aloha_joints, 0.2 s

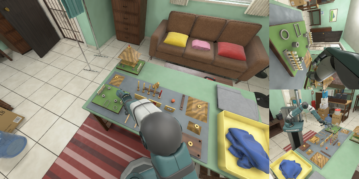R joints -94 50 97 -28 -51, 33 700 120, 44 55 -71, -67 73 15, 15, tips 15 26 124, 15 68 126, 7 44 74. Torso joints 655. Base. Head 72 54. Camera -37 241 803, 18 55 -81, 95 -32 0
[-1.633, 0.867, 1.686, -0.483, -0.893, 0.16, 0.015, 0.026, 0.124, 0.015, 0.068, 0.126, 0.007, 0.044, 0.074, 0.655, 0.000, 0.000, 0.000, 1.248, 0.949]

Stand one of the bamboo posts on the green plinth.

[-1.595, 0.851, 1.622, -0.349, -0.763, 0.16, 0.015, 0.025, 0.124, 0.015, 0.068, 0.126, 0.007, 0.044, 0.074, 0.655, 0.000, 0.000, 0.000, 1.247, 0.949]
